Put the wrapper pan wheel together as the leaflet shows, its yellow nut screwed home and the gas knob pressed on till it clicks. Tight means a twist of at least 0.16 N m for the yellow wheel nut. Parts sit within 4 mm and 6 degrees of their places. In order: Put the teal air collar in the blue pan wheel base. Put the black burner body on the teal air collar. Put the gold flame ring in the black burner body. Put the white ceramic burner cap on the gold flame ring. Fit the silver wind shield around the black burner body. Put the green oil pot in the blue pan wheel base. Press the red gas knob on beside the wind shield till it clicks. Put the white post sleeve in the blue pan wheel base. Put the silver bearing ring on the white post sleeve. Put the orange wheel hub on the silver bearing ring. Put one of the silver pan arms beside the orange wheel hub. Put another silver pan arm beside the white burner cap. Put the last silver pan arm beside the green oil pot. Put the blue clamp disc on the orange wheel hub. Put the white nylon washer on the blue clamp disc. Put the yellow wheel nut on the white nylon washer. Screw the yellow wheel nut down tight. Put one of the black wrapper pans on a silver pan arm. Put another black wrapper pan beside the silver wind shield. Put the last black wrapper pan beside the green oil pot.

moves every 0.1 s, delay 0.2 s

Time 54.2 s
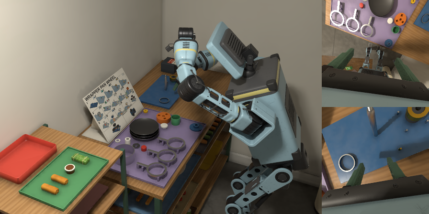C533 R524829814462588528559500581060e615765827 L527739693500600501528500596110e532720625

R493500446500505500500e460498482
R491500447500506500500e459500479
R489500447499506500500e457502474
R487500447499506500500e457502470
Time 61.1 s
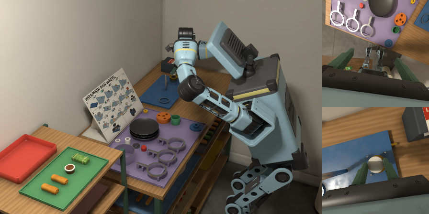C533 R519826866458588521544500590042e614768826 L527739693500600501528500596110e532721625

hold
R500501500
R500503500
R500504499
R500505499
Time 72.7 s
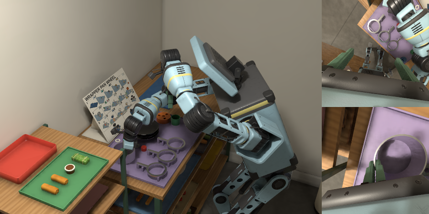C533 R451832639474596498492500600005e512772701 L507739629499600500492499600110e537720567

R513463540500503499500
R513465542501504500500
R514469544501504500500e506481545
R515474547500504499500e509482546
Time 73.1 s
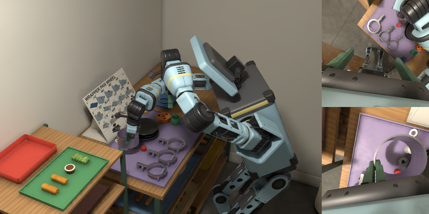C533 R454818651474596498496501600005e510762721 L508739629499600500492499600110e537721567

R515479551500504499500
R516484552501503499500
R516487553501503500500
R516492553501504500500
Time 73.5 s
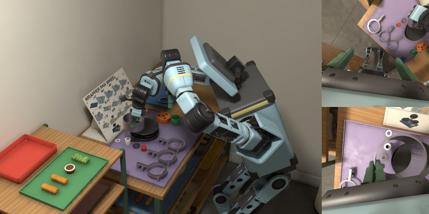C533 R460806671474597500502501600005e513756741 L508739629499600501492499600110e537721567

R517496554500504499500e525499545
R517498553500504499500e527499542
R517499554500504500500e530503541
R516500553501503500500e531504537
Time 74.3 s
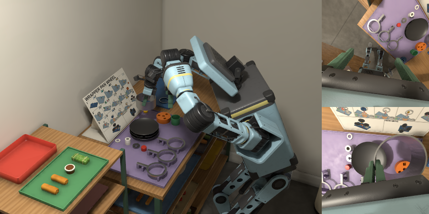C533 R473801717474596503512500599005e536756779 L508739629499600501492499600110e537720567

R516498552501503500500e537505522
R517499552500504500500e538505520
R517501553500504499500e539506518
R516500554500504499500e537506515
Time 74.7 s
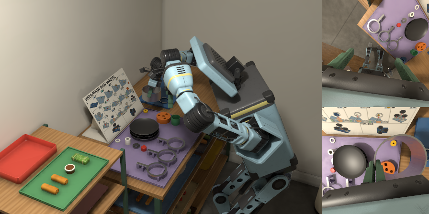C533 R480801741474596504518500598005e553759791 L508739629499600501492499600110e537721567

R516499553501504500500
R516500553501503500500
R516500553501503500500
R516499552500504500500
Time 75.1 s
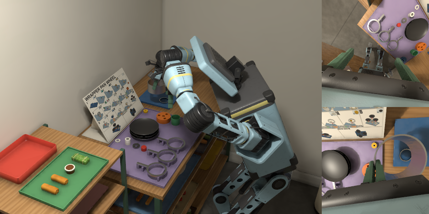C533 R488801767475597506524501597005e570762798 L507739629499600500492499600110e537721567

R516499553500504500500
R516500553501504500500
R516500553501504500500
R516499553501503500500
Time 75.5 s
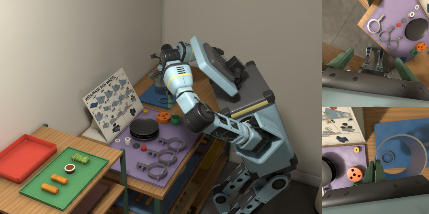C533 R495801790475597506529501596005e583764801 L508739629499600500492499600110e537721567

R516499553501503500500
R516500553501504500500
R516500552501504500500e505503501
R516501553501504500500e501503501
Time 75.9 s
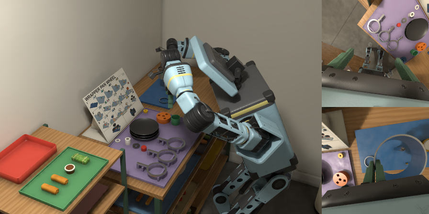C533 R502801814476597508533500594005e591765802 L508739629499600500492499600110e537721567

R516503553500504500500e498501501
R515508552500504500500e494499500
R514515548501504500500
R510528534
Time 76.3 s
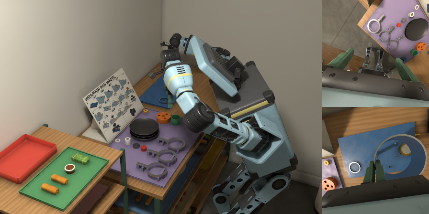C533 R509802837476597509539501592005e591765802 L508739629499600500492499600110e537721567

R505538519501502500500
R502536508
R500526502
R500514499
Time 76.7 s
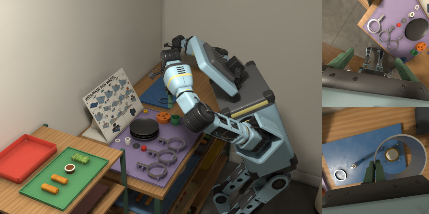C533 R513813853477597510543501590005e589765802 L508739629499600500492500600110e537721567

hold
hold
hold
R499505500
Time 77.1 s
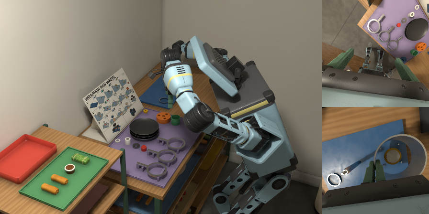C533 R514821853477597511543500590005e589766802 L507739629499600500492500600110e537721567

R499511500
R500516501
R500517501
R500516500
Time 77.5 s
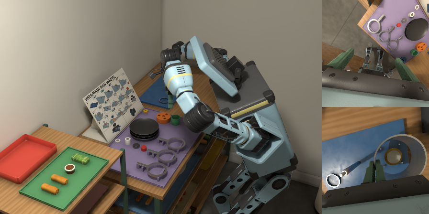C533 R513823853477597511543500590005e589766802 L508739629499600500492500600110e537721567

R500512500
R501506500
hold
hold
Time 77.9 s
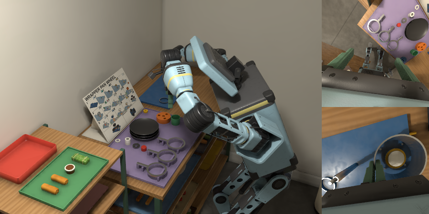C533 R513830853477597511543500590005e588766802 L508739629499600500492500600110e537721567

hold
R500501500
R499503500
R499505500
R500505500
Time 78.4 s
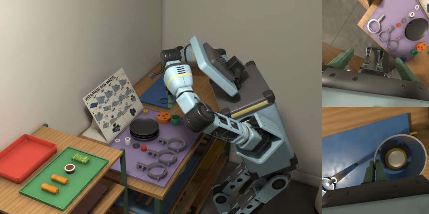C533 R514830853477597511543500590005e588766802 L508739629499600500492500600110e537721567

R501505500501500500500
R500505500
R500504500
hold
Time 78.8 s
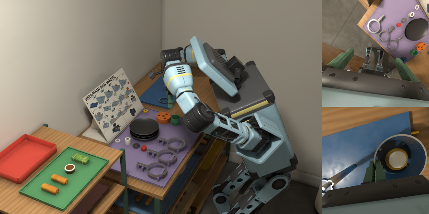C533 R513833853476597511543500590005e587766802 L507739629499600500492500600110e537721567

hold
hold
R500500500500500500512
hold
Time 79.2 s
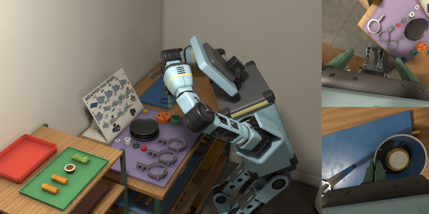C533 R513834853476597511543500590005e587767802 L507739629499600500492500600110e537721567

hold
hold
R500494500
R500484500
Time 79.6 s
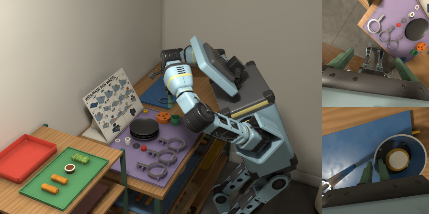C533 R513834853476597511543500590017e587767801 L508739629499600500492500600110e537721567

R505477490499500499500
R512475474498500497500e525501501
R519477461498500495505e533504500
R523481454497500494500e533504498
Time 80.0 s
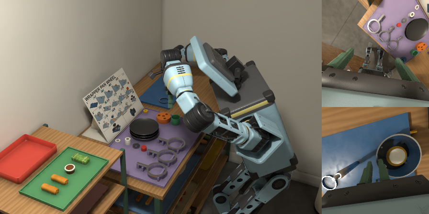C533 R515827850477597510543500590017e590766802 L507739629499600500492500600110e537721567

R524488451496500493512e529501497
R524495449496500493500e527501496
R521498448496500493511e522501496
R517500446496500493500e515500497
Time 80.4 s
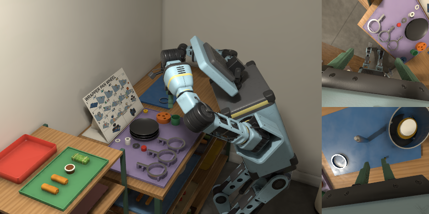C533 R525820831486599507543500590031e604767801 L508739629499600500492500600110e537720567

R510501444496500493508e505499499
R503503443496500493500e496498501
R497504443496499493505e487499503
R494505444496499493500
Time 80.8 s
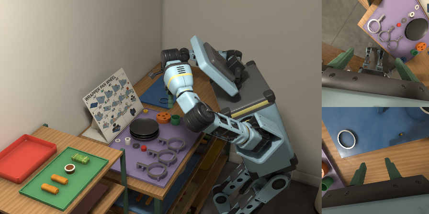C533 R531819810494600503543500590050e611767800 L508739629499600500492500600110e537720567

R493505444496500493504
R493506444496500493500
R491505445496500494504
R490505446496500494500
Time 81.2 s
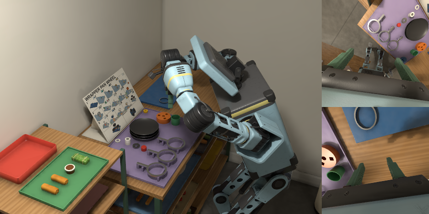C533 R529822783505600498543499590059e603766801 L508739629499600500492500600110e537720567

R490505446497500493504
R490505446497500494500
R491506446496500494504
R491507448496500494500
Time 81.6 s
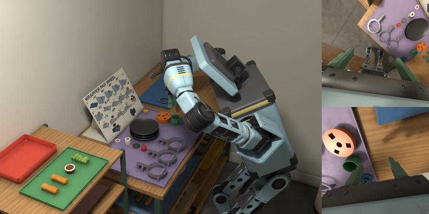C533 R524824759515599494543499590067e586765801 L508739629499600500492500600110e537720567

R492509458497500495500
R494512472498500497500
R498511486
R499505495
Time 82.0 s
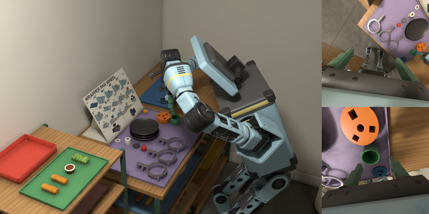C533 R521828739523597490543500590071e567766797 L507739629499600500492500600110e537720567

hold
hold
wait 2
R499509501
R498517502
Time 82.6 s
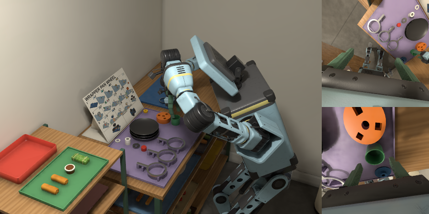C533 R521830736523597489543500590071e563767796 L508739629499600500492500600110e537720567

R499520501e497502499
R500519500e497502499
R500511500500500500500e496501498
R500504500
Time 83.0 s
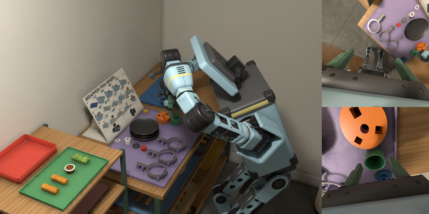C533 R520834737523597489543500590071e562768796 L508739629499600500492500600110e537720567

hold
R500500500500500500460
R500500500500500500460
R500500500500500500460
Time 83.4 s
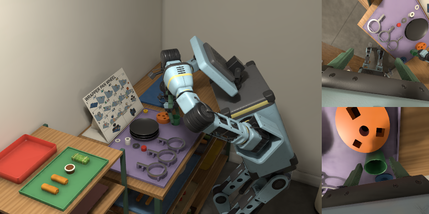C533 R520839737523597489543500590071e562768796 L508739629499600500492499600110e537721567

R500500500500500500490
R500500500500500500490
R500500500500500500490
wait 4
R500490501
R499479504
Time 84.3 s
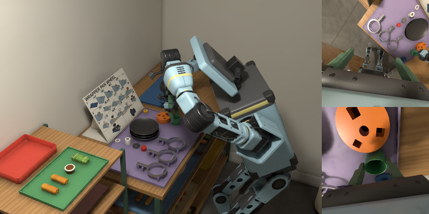C533 R520839737523597489543500590055e562768796 L508739629499600500492500600110e537721567

R497468511
R495462521
R492464532
R489473540
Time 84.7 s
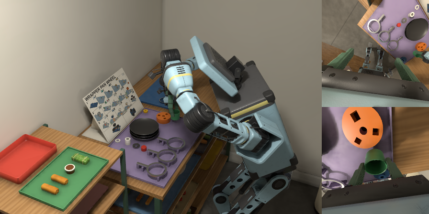C533 R520830739523597489543500590055e564766797 L508739629499600500492499600110e537721567

R487485546
R487494550
R487499552
R487501552
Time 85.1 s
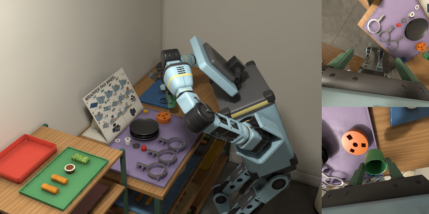C533 R514818759523596488543500590055e571765799 L508739629499600500492499600110e537721567

R486502551
R486504551
R487512548
R489519542
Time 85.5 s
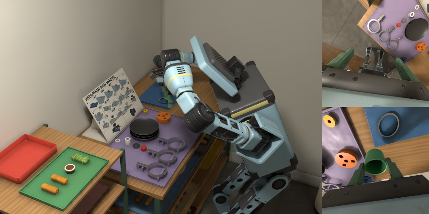C533 R508818781524596488543500590055e572765799 L508739629499600500492499600110e537721567

R492521529e492500498
R495519516501500501500
R497511506
hold
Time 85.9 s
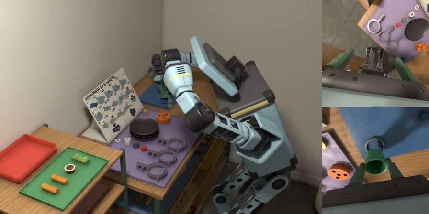C533 R504826797524596488543500590055e569766798 L508739629499600500492500600110e537720567

hold
hold
R499506501
R498512501
R499514500
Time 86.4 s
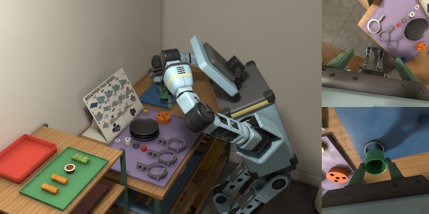C533 R504827797523597489543500590055e568766798 L508739629499600500492500600110e537720567

R499512500
R500507500
hold
hold
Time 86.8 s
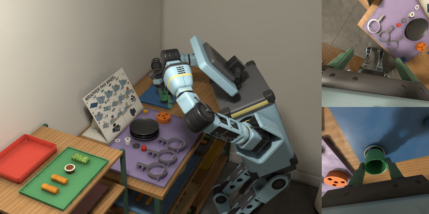C533 R503833798523597489543500590055e567767797 L507739629499600500492500600110e537720567

hold
R500501500
R500502500
R500504500
R500505500
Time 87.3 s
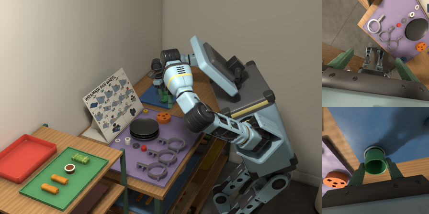C533 R503834798523597489543500590055e567767797 L508739629499600500492500600110e537720567

R500504500
R499504500
R499504500
R500504500
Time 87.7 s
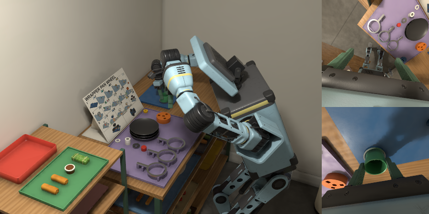C533 R503835798523597489543500590055e566767797 L508739629499600500492500600110e537720567

R501504500
hold
hold
hold
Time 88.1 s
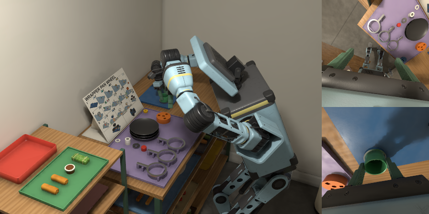C533 R503837798523597489543500590055e566768797 L508739629499600500492499600110e537720567

R500500500
hold
hold
hold
R500500500500500500512
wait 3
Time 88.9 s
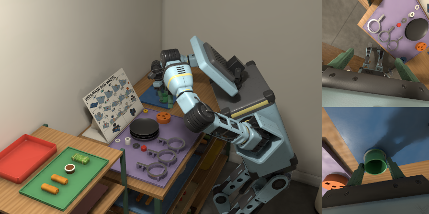C533 R503837798523597489543500590066e566768797 L508739629499600500492500600110e537720567

R500497500
R500489500
R499480494
R496475479500500501500
R492475464501500502500
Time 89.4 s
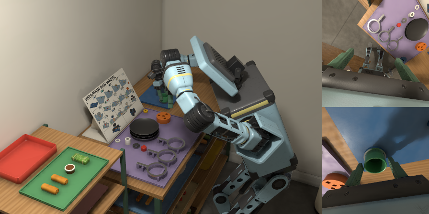C533 R503835798523597489543500590067e566767797 L507739629499600500492500600110e537720567

R489479455502500502500
R488484451501500503496
R488489450501500503500
R488493449501500502497
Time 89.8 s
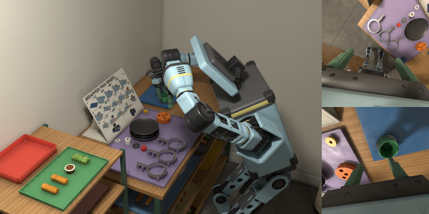C533 R500824784521597491543500590067e566766797 L508739629499600500492500600110e537720567

R488497448501500502500e478496491
R488499449501500502496
R488499449501500503500
R488500449501500503500
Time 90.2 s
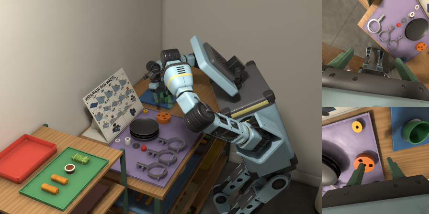C533 R495821762517598493543499590060e558765794 L508739629499600500492500600110e537720567

R488500449501500503500
R488500448501500502495e469498479
R487500448500500503500e468497476
R487500449501500503500e469498474
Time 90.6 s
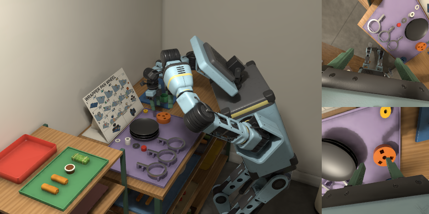C533 R490821739512599495543499590056e546765787 L508739629499600500492500600110e537720567

R488500449501500503500e469499471
R488500448501500503500e470499468
R488500449501500503500e470499464
R487500449501500503497e472499462
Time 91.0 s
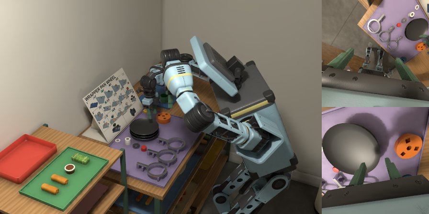C533 R485821716509600496543500590051e532764776 L508739629499600500492500600110e537721567

R487501449501500503500e474500460
R488502448501500503500e476500458
R488504448501500503500e479501456
R489511454501500503500e483504459
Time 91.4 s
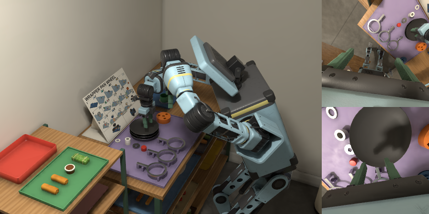C533 R480821696505600498544500590048e520764759 L508739629499600500492500600110e537720567

R491523465
R495533479500500502500
R497529491
R499520498
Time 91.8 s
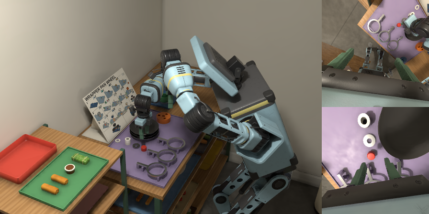C533 R476827674501600500543500590048e513766741 L508739629499600500492500600110e537721567

R500509501500500500500
hold
R500500500
hold
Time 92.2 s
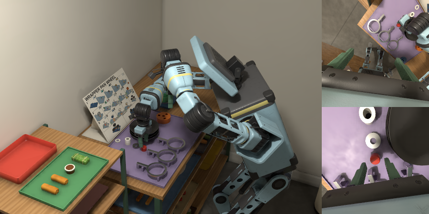C533 R475835671500600500543500590048e512771739 L508739629499600500492500600110e537720567

R500504500
R501511499
R501517498
R501519499
R500517500
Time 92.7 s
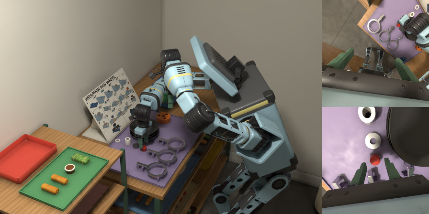C533 R475837671500600500543500590048e512772738 L508739629499600500492500600110e537720567

R500509500
R500502500
hold
R500500501500500500460
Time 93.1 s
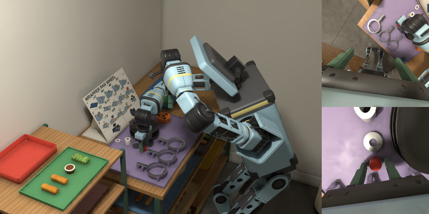C533 R475844671500600500543500590048e513776738 L507739629499600500492500600110e537721567

R500500501500500500460
R500500500500500500460
R500500500500500500490
R500500500500500500490
